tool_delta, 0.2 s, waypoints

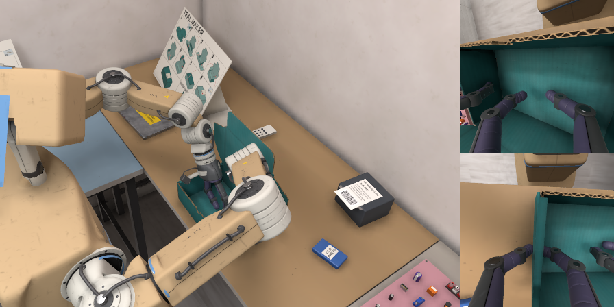R 69 985 724, -3 100 6, -55 -7 83, 5, tips 0 -13 144, 0 8 142. L -1 991 830, 28 88 -37, -51 47 72, 31, tips 0 23 146, 0 -25 147. Base. Camera 1019, 2 68 73, 100 -3 0

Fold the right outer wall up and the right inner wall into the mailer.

R500498499497500501507t500496500i500502500 L501504508500500500519t500518504i500500500 B500500500
